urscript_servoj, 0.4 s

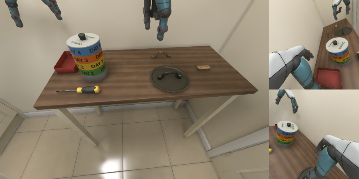R joints 151 34 -91 115 88 -66 49, 651 69 252, 0 1 -100, 79 61 1, 45, tips 21 13 154, 21 103 155, 9 54 93. L joints 10 95 47 97 112 -76 -23, 641 553 245, 0 0 -100, -82 58 0, 119, tips 21 16 151, 30 -131 152, 6 -133 153. Torso joints 291. Base. Camera 250 21 396, 62 18 -76, 28 -96 0
servoj([2.6395, 0.5981, -1.5963, 2.0089, 1.5308, -1.1482, 0.8526]) # right
rq_move(158) # right
set_thumb([0.021, 0.013, 0.154]) # right
set_index([0.021, 0.103, 0.155]) # right
set_middle([0.009, 0.054, 0.093]) # right
servoj([0.1713, 1.6547, 0.8267, 1.7014, 1.9493, -1.3320, -0.3977]) # left
rq_move(0) # left
set_thumb([0.021, 0.016, 0.151]) # left
set_index([0.030, -0.131, 0.152]) # left
set_middle([0.006, -0.133, 0.153]) # left
set_torso([0.291])
set_base([0.000, 0.000, 0.0000])

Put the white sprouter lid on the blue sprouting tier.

servoj([2.6400, 0.6095, -1.6081, 2.0255, 1.5065, -1.1623, 0.8910]) # right
rq_move(157) # right
set_thumb([0.021, 0.012, 0.154]) # right
set_index([0.022, 0.103, 0.155]) # right
servoj([0.1715, 1.6546, 0.8267, 1.7019, 1.9485, -1.3326, -0.3974]) # left
set_thumb([0.021, 0.015, 0.151]) # left
set_index([0.030, -0.132, 0.152]) # left
set_middle([0.005, -0.133, 0.153]) # left
set_base([0.000, 0.000, 0.0001])
